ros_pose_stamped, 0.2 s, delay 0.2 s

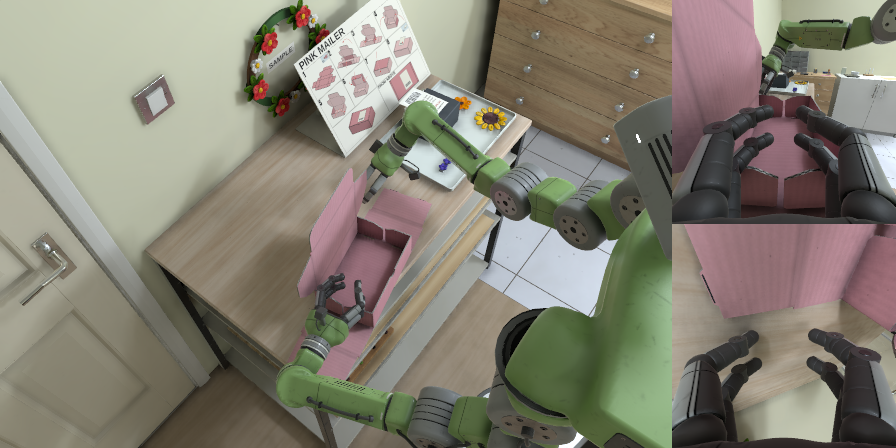R 696 -194 42, 32 49 -81, -30 87 40, 55, tips 18 -35 146, 18 35 147, -18 35 147, -18 -36 147. L 527 78 96, 24 -97 -5, -97 -24 0, 24, tips 19 20 147, 18 -20 146, -18 -20 146, -18 20 147. Base. Camera 71 532 1265, 41 -40 -82, -77 -63 -8
right_pose: {position: {x: 0.6961, y: -0.1939, z: 0.0422}, orientation: {x: -0.109, y: 0.946, z: 0.234, w: 0.197}}
right_gripper: {position: 0.0546}
right_thumb: {thumb_x: 0.0184, thumb_y: -0.0353, thumb_z: 0.1464}
right_index: {index_x: 0.0184, index_y: 0.0353, index_z: 0.1466}
right_middle: {middle_x: -0.0184, middle_y: 0.0354, middle_z: 0.1467}
right_ring: {ring_x: -0.0184, ring_y: -0.0356, ring_z: 0.1466}
left_pose: {position: {x: 0.5266, y: 0.0784, z: 0.0955}, orientation: {x: 0.570, y: -0.445, z: 0.543, w: 0.427}}
left_gripper: {position: 0.0239}
left_thumb: {thumb_x: 0.0186, thumb_y: 0.0203, thumb_z: 0.1465}
left_index: {index_x: 0.0184, index_y: -0.0196, index_z: 0.1464}
left_middle: {middle_x: -0.0184, middle_y: -0.0198, middle_z: 0.1464}
left_ring: {ring_x: -0.0184, ring_y: 0.0205, ring_z: 0.1470}
base: {forward: 0.0000, left: 0.0000, turn_left: 0.000}

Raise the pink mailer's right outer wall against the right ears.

right_pose: {position: {x: 0.6879, y: -0.1966, z: 0.0310}, orientation: {x: -0.107, y: 0.946, z: 0.234, w: 0.198}}
right_gripper: {position: 0.0550}
right_thumb: {thumb_x: 0.0184, thumb_y: -0.0351, thumb_z: 0.1464}
right_index: {index_x: 0.0184, index_y: 0.0360, index_z: 0.1467}
right_middle: {middle_x: -0.0184, middle_y: 0.0353, middle_z: 0.1467}
right_ring: {ring_x: -0.0184, ring_y: -0.0359, ring_z: 0.1466}
left_pose: {position: {x: 0.5250, y: 0.0777, z: 0.0897}, orientation: {x: 0.567, y: -0.444, z: 0.546, w: 0.429}}
left_gripper: {position: 0.0241}
left_thumb: {thumb_x: 0.0186, thumb_y: 0.0196, thumb_z: 0.1465}
left_index: {index_x: 0.0184, index_y: -0.0197, index_z: 0.1465}
left_middle: {middle_x: -0.0184, middle_y: -0.0190, middle_z: 0.1469}
left_ring: {ring_x: -0.0184, ring_y: 0.0216, ring_z: 0.1473}
